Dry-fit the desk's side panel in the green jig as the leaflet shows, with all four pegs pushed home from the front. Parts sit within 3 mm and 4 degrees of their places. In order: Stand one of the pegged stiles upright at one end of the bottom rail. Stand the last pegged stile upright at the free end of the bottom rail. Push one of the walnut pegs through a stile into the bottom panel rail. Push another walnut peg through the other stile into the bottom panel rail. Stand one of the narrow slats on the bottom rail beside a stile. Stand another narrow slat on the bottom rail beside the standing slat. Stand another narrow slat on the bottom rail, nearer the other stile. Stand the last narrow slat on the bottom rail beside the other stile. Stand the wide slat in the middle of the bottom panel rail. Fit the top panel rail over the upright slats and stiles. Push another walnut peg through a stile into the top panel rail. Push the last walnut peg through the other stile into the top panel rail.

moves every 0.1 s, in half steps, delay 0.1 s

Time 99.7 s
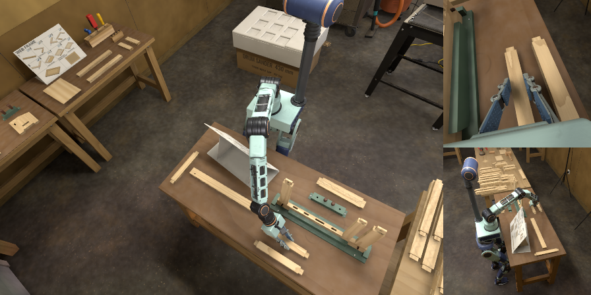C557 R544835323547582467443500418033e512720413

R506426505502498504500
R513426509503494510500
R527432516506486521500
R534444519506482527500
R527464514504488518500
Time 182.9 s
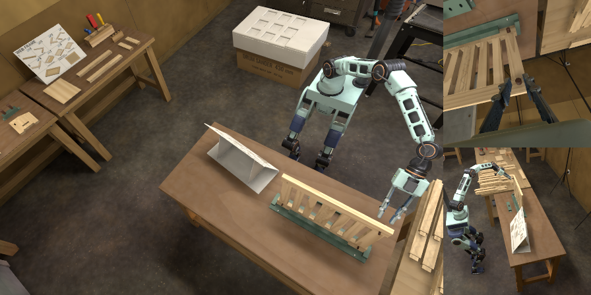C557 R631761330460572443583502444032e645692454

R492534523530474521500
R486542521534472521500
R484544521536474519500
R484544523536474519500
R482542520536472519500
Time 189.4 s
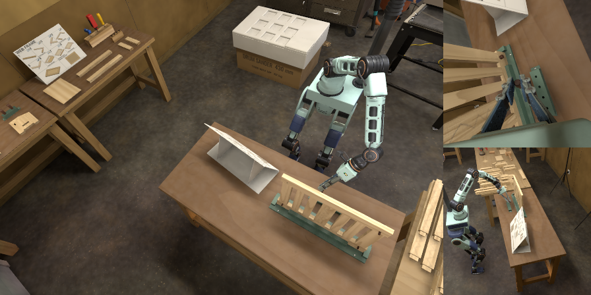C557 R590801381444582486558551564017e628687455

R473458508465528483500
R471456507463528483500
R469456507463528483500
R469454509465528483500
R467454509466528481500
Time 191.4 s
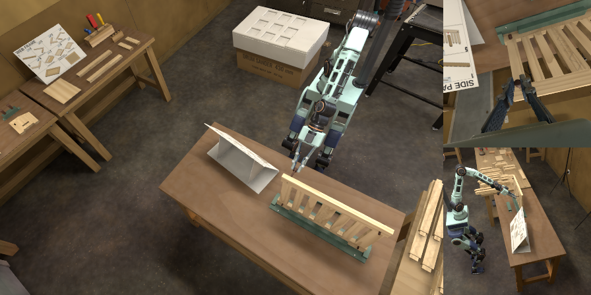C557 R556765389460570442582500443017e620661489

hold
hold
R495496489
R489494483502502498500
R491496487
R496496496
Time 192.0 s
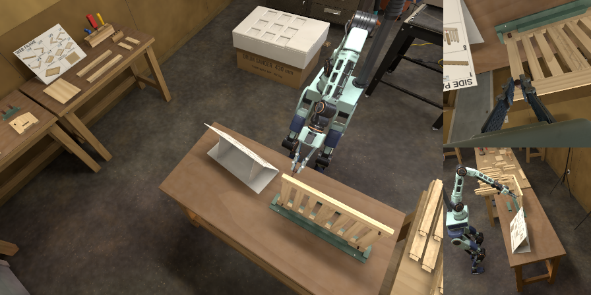C557 R555765387459571443582500443017e618662488

hold
hold
hold
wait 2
R500504500
R500506500498498500500
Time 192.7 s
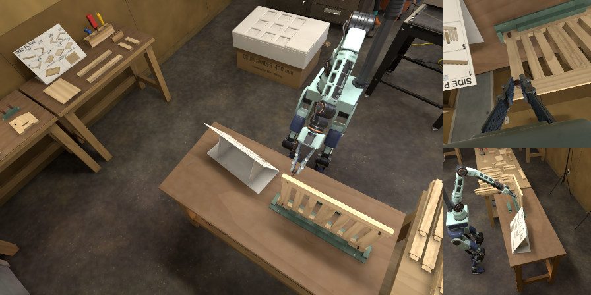C557 R554764387460571443582500443017e617662489

hold
R500502500
hold
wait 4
R500496500
R500492500
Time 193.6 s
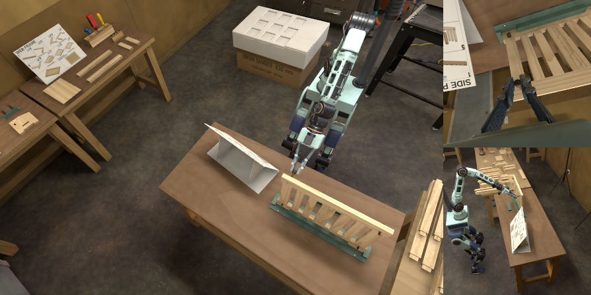C557 R554765387460571442582500443017e617662488

hold
hold
hold
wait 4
R498504498
R498506498
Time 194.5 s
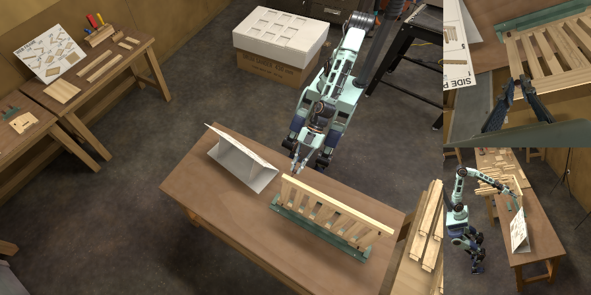C557 R554764387460571442582500443017e617662489

R497504494
R495500491
R493500491
R491500489
R491500489
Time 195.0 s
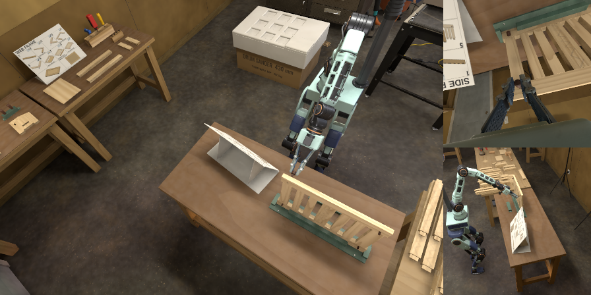C557 R553765385460571442582500443017e615662487

R493500491
R496500496500500500500
hold
hold
R493500489
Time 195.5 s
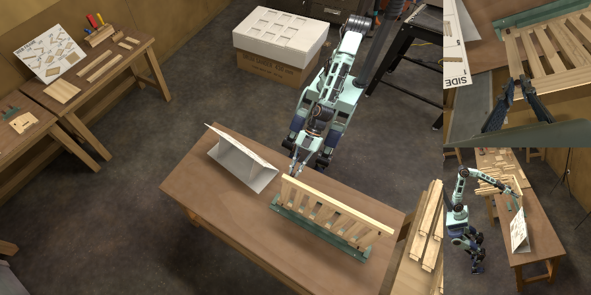C557 R552765383460571442582500443017e613663486

R488500481
R484500478
R486500481
hold
hold
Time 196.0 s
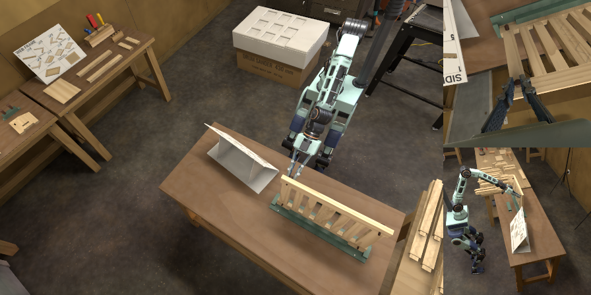C557 R549765379460571442582500443017e610665484

hold
hold
hold
hold
R495500493
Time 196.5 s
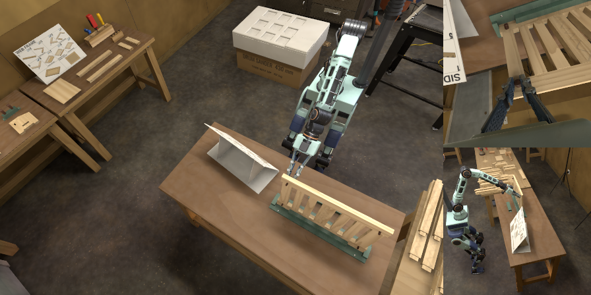C557 R549765378460571442582500443017e610665483

R493500489
R491500487
R493500489
R495500493
hold
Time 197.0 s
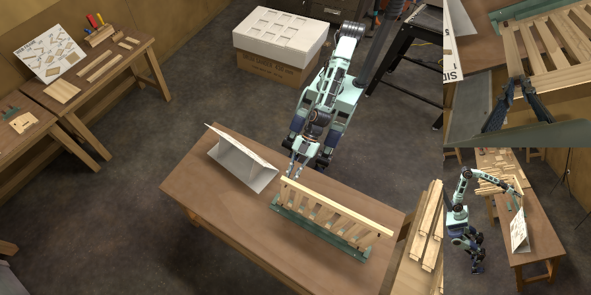C557 R547765376460571442582500443017e608666482

R502500504
R507500511
R509502513
R507500511
R505500507
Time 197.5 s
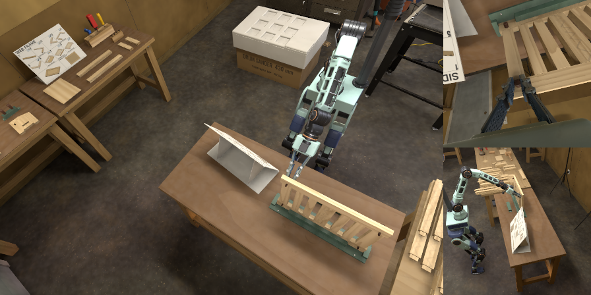C557 R548765378460571442582500443017e609666483

R502500502
hold
hold
hold
R500500500500500500515
hold
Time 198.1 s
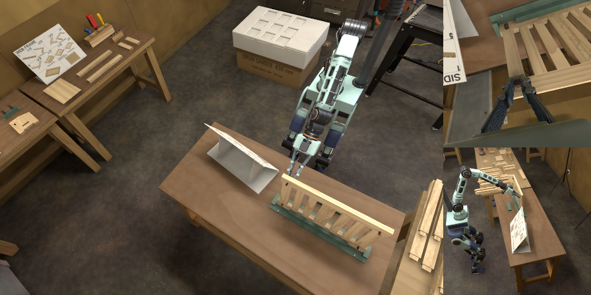C557 R549765378460571442582500443017e610665483

hold
hold
hold
hold
R505498507
R511494515
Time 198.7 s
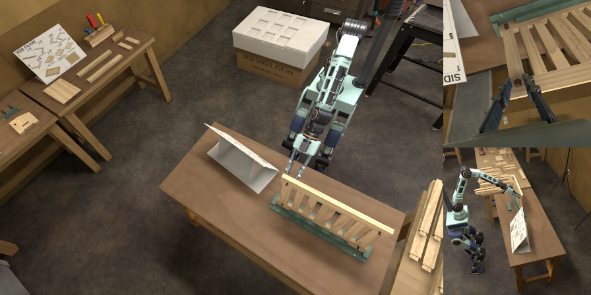C557 R549765378460571442582500443032e610665483

R518482526
R525468536500500500538
R534458547
R539452556
R545450562
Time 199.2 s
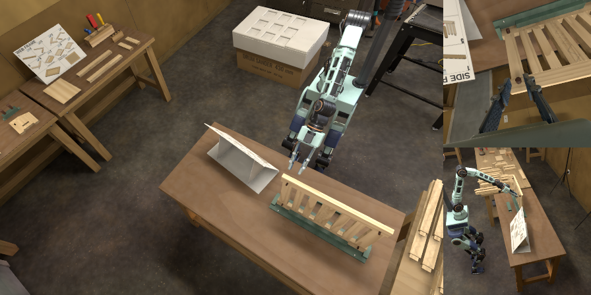C557 R554758387460571442582500443038e615660493

R545450562
R537458552
R529470539
R516484522
hold
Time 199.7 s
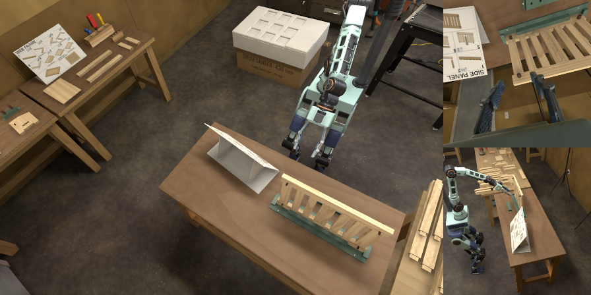C557 R565746402460571442582500443070e621654514

hold
hold
hold
hold
hold
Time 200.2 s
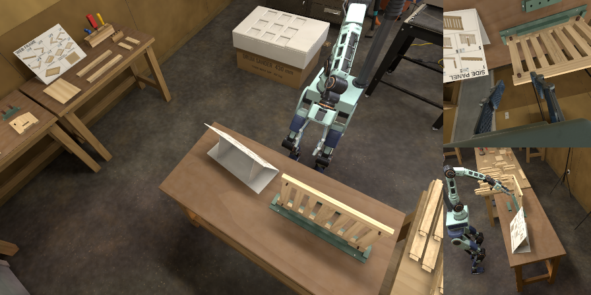C557 R565746402460571442582500443070e621654515

hold
hold
hold
hold
hold
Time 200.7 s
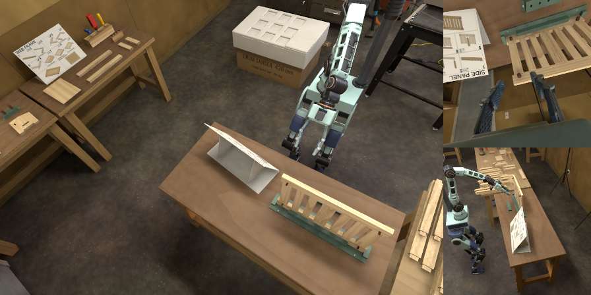C557 R565746402460571442582500443070e621654515

done
